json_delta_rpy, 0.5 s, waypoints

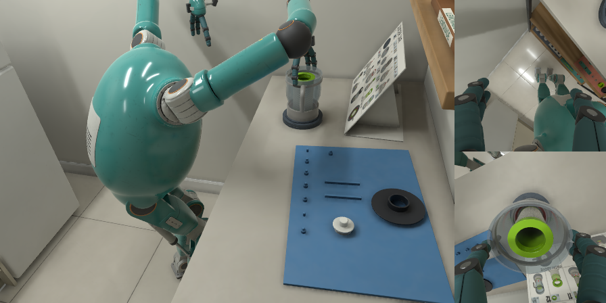R 533 -109 189, 5 -11 -99, 84 54 -2, 120, tips 0 -70 146, 12 67 147, -12 67 147. L 287 236 278, 0 0 -100, 0 -100 0, 126, tips 0 75 145, 12 -74 147, -12 -74 147. Base. Camera -142 -1112 767, 27 75 -60, 91 -40 -9

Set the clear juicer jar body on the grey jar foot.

{"right": {"position": {"x": 0.8, "y": -0.7, "z": -2.3}, "rotation": {"roll": 0.0, "pitch": -0.2, "yaw": -34.5}, "grip": 0.83, "thumb": {"thumb_x": 0.0, "thumb_y": 35.2, "thumb_z": 4.1}, "index": {"index_x": 0.0, "index_y": -30.5, "index_z": 3.0}, "middle": {"middle_x": 0.0, "middle_y": -30.9, "middle_z": 3.9}}, "left": {"position": {"x": 0.3, "y": -0.2, "z": 0.2}}, "base": {"forward": -0.1, "left": -0.1, "turn_left": 0.0}}
